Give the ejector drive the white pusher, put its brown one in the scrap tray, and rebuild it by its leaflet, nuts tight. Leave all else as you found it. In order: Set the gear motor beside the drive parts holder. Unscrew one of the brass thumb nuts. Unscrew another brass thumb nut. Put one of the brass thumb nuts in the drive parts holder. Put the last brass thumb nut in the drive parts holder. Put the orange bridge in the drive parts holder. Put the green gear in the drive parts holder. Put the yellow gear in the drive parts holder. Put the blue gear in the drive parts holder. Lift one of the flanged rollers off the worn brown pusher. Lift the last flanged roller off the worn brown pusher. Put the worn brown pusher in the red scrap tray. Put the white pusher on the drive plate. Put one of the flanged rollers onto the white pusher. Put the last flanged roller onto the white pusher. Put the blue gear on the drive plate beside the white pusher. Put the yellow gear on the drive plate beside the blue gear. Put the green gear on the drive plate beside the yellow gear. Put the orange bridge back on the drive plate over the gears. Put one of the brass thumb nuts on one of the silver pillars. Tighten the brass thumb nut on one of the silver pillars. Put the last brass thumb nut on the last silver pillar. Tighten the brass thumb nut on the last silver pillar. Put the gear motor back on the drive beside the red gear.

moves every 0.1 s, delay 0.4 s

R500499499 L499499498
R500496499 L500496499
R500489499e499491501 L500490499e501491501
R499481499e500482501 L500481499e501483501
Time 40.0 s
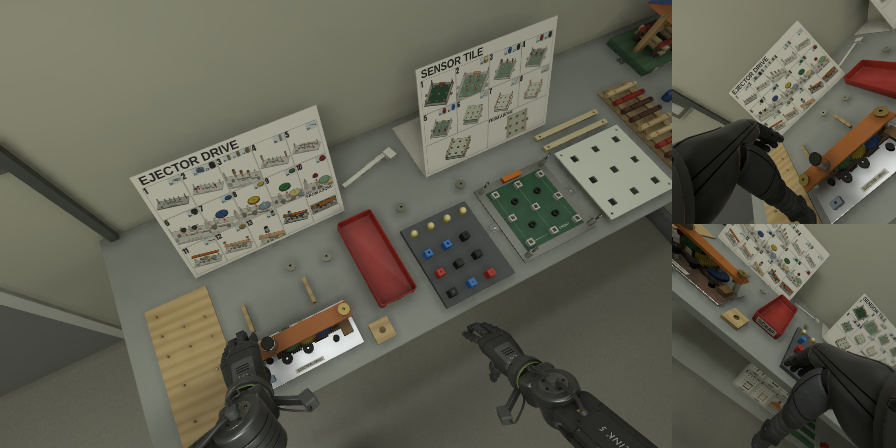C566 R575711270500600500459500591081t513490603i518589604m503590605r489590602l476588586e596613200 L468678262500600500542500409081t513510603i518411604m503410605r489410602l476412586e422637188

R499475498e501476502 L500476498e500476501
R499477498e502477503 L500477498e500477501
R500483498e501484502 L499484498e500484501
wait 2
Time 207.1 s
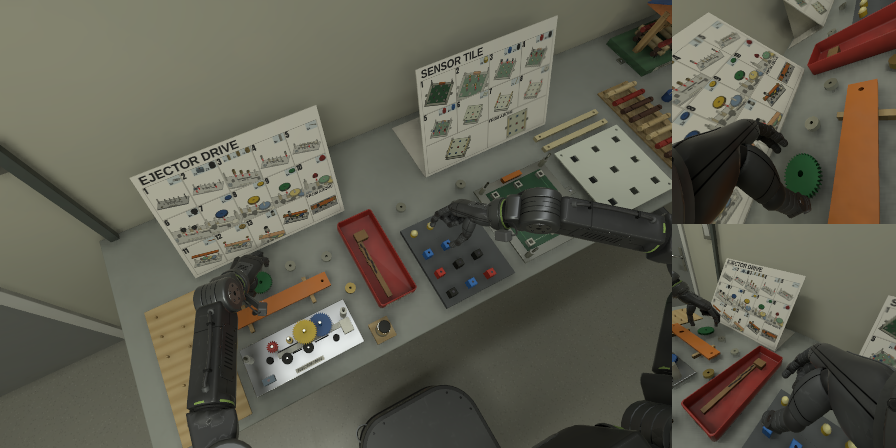C566 R559696332460586469439500579031t513510605i512570605m505537562r492534555l482533550e663660303 L454725314500600500477500403064t513499604i520422605m506423605r492466555l482468550e463664222

L501514498
L501518498500500499500
L501517498
L501511498
hold
L501502499
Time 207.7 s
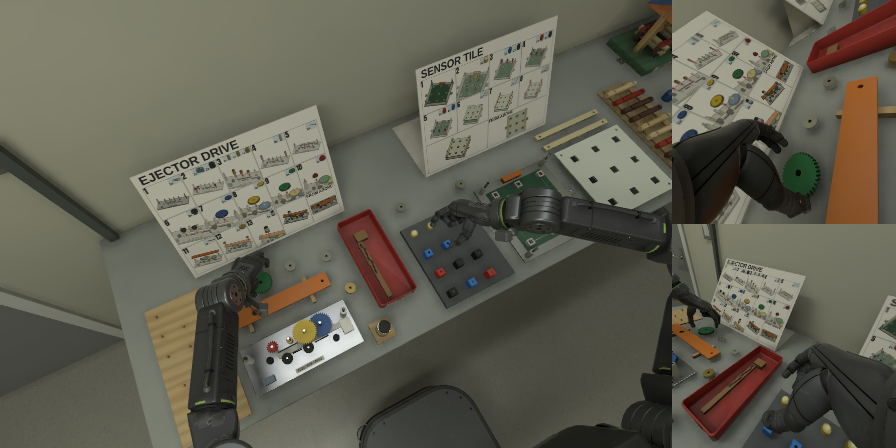C566 R559696332460586469439500579031t513510605i512570605m505537562r492534555l482533550e663660303 L454727314500600500477500403064t513499604i520422605m506423605r492466555l482468550e463665222

hold
hold
hold
Lt500495500i500505500m500505500
Lt500489500i500511500m500510500
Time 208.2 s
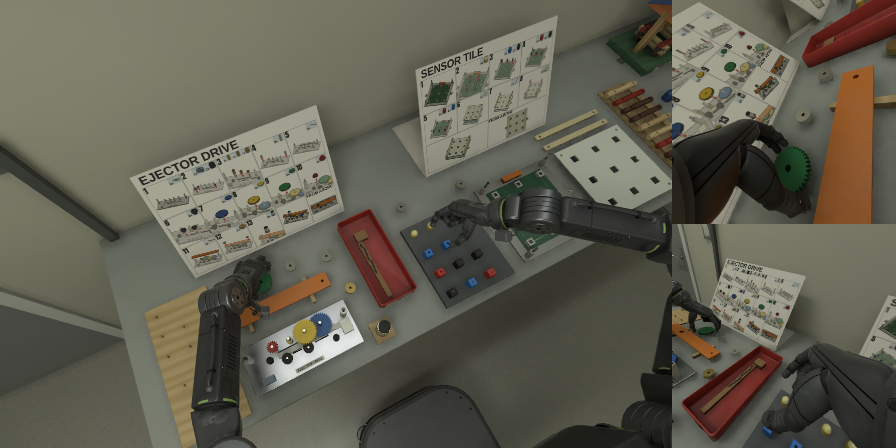C566 R559696332460586469439500579031t513510605i512570605m505537562r492534555l482533550e663660303 L454731314500600500477500403064t513499604i520422605m506423605r492466555l482468550e463668222

Lt500487500i500512500m500512500
Lt500498500i500501500m500501500
Lt500494500i499501500m500502500r500500499
Lt501487499i499503500m500504499r500500497l501499498
L501495499t501485499i499507500m500507499
L501484499
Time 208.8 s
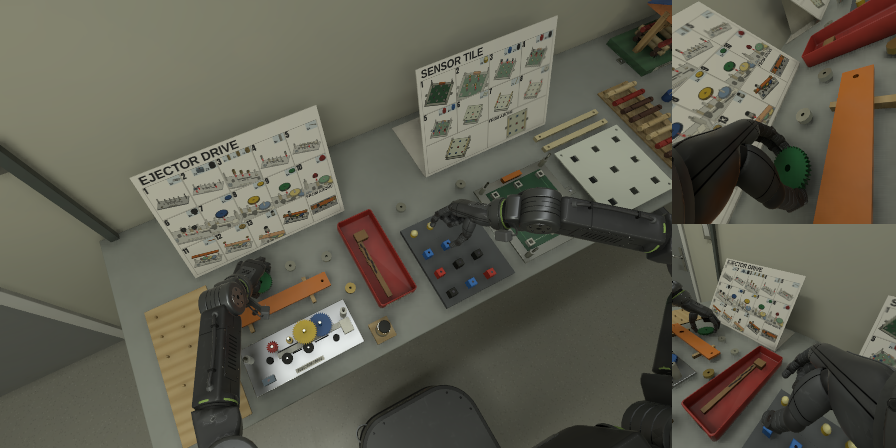C566 R559696332460586469439500579031t513510605i512570605m505537562r492534555l482533550e663660303 L454732314500600500477500403050t513493604i520430605m506430605r492466555l482468550e463668222

L502470496t500485498i499509499m499510498r500500498l500500498
L505457491r500500498e495477488
L511454481r500500498l500500498e492471476
L520464465e488474461
L528479451t501484498r500500498l500499498e487478448
L534490441
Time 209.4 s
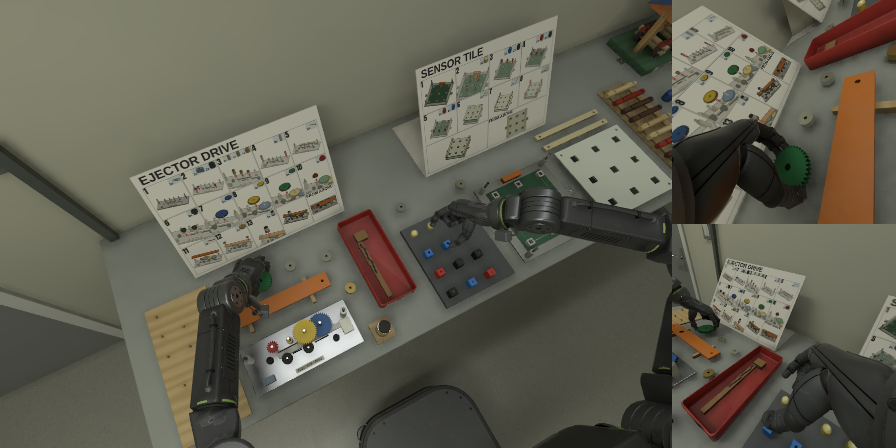C566 R559696332460586469439500579031t513510605i512570605m505537562r492534555l482533550e663660303 L454728314500600500477500403047t513490605i520431606m505431605r492466552l482467547e463666221

L536495439
L536496440m501508499r500499498l500499498
L532498447
L526499459
L518502472
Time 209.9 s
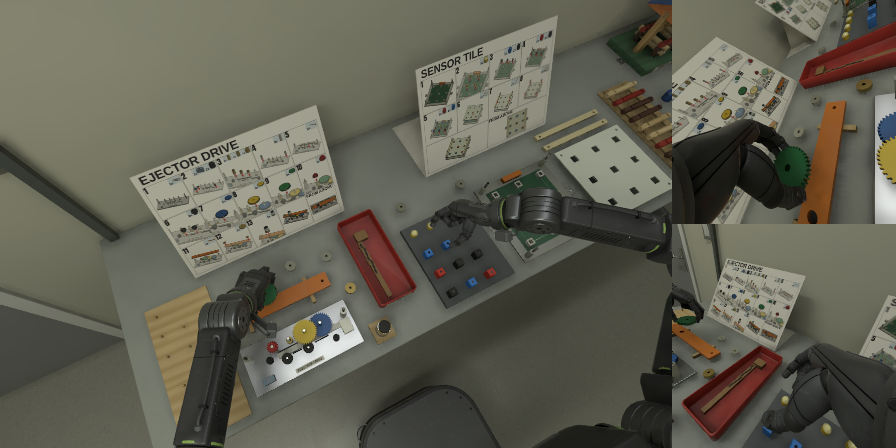C566 R559696332460586469439500579031t513510605i512570605m505537562r492534555l482533550e663660303 L462715301499600500478500403046t512490605i519432605m505432605r492466549l482466545e458656205

L510503484r500499500
L505505493
L502505497
L501504499
hold
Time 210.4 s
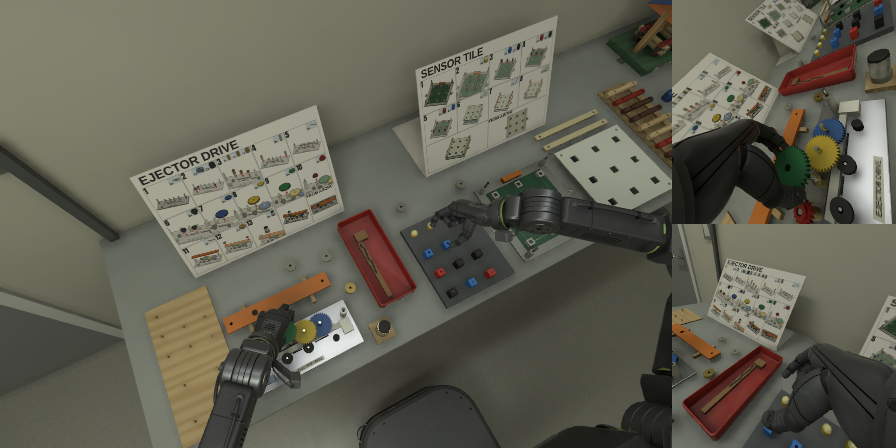C566 R559696332460586469439500579031t513510605i512570605m505537562r492534555l482533550e663660303 L473714281500600501478501403046t512490605i520432605m506431605r492465547l482465543e456657186

hold
hold
hold
L501501499
L501503499
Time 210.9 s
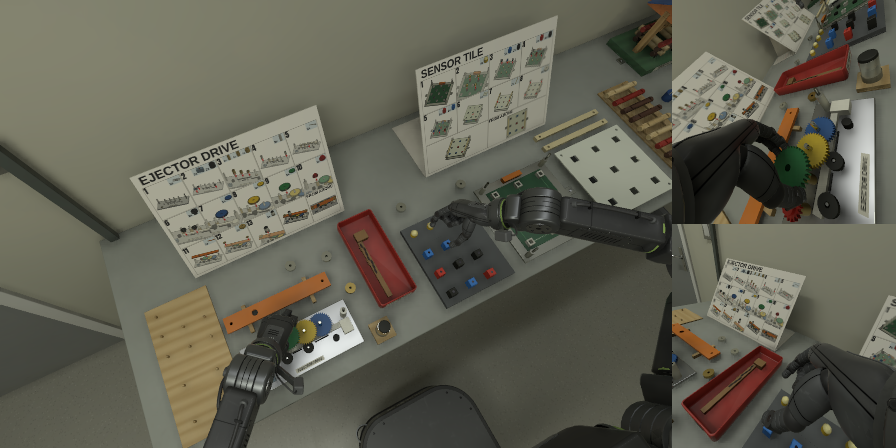C566 R559696332460586469439500579031t513510605i512570605m505537562r492534555l482533550e663660303 L474716279500600500477500403046t512490605i520432605m506431605r492465547l482465543e456658185

L501505499
L500506499e500498503
L500506499
L500507499
L501507499
L501507499
L501507499
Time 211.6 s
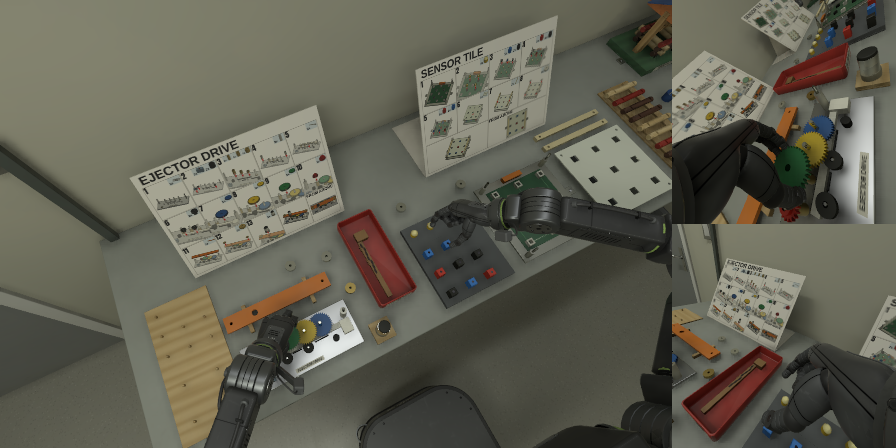C566 R559696332460586469439500579031t513510605i512570605m505537562r492534555l482533550e663660303 L474718279500600500477500403046t512490605i520432605m506431605r492465547l482465543e456658185

L501507499
L501507499
L501507499
L501506499
hold
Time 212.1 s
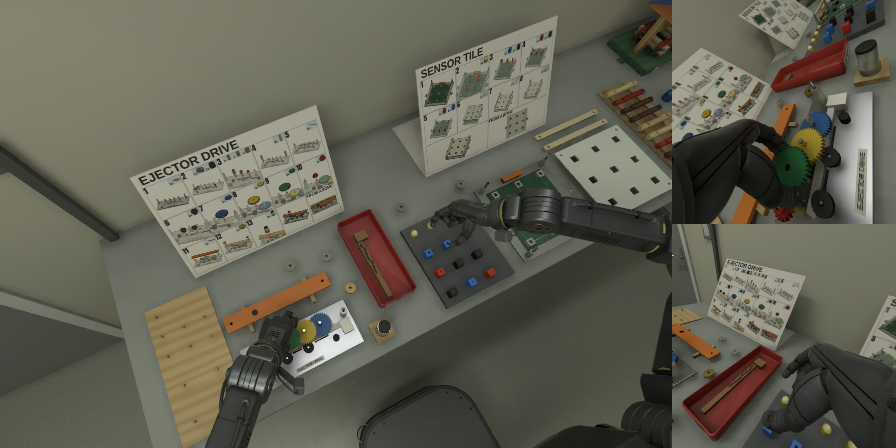C566 R559696332460586469439500579031t513510605i512570605m505537562r492534555l482533550e663660303 L474721279501600500477500403047t512490605i520432605m506431605r492465547l482465543e456658186

hold
hold
Lt500492499i500504500m500504499
Lt501500500i501500500m500501500
Lt500501500i500499500m500499500
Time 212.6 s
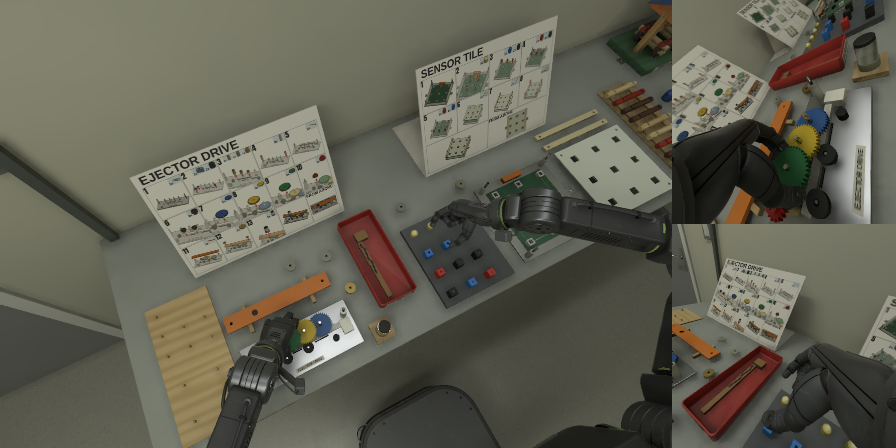C566 R559696332460586469439500579031t513510605i512570605m505537562r492534555l482533550e663660303 L474724279500600500477500403046t512490605i520432605m506431605r492465547l482465543e456659186

Lt500501500i500498500m500498500
Lt500502500i500497500m500498500
Lt500502500i500497500m500497500
Lt500505500i500492500m500494500r500501502l500501503
L500500500i500492500m500495500r500501505
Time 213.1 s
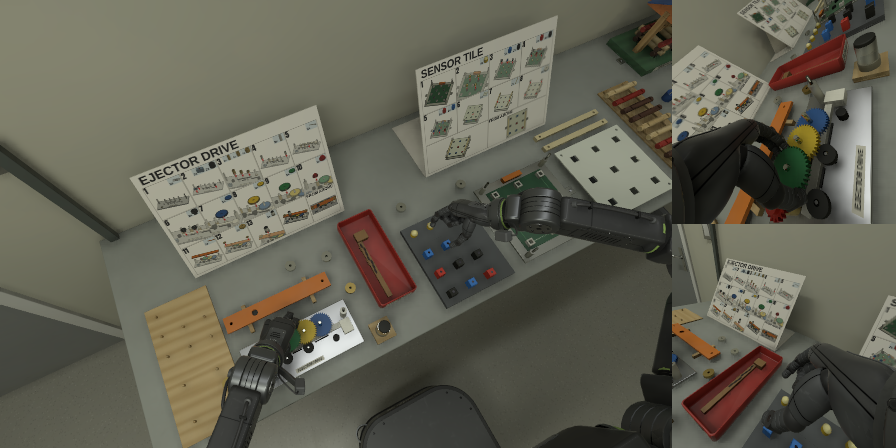C566 R559696332460586469439500579031t513510605i512570605m505537562r492534555l482533550e663660303 L474724279501600500477500403050t512492604i520431605m505430605r492465547l482465543e456659186

Li500492500l500502505
Li500494500
R494501498 L498494501r500500502l500500502
R484503495500502500500 L494482504l501500501
R469507492500503500500 L490477507501496500500i500502500r500500502l501500501
